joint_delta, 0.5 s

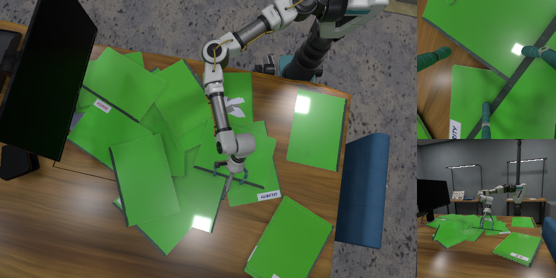R joints 79 64 -76 76 -114 64 34, 717 -490 35, 44 -18 -88, -85 26 -47, 125, tips 0 -69 200, 60 34 200, -60 34 200. Torso joints 262. Base. Camera 859 -580 1418, -25 1 -97, 1 100 1

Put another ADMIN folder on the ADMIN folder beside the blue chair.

R499498499498499499499501t500500500i500501500m500503499 B392515498
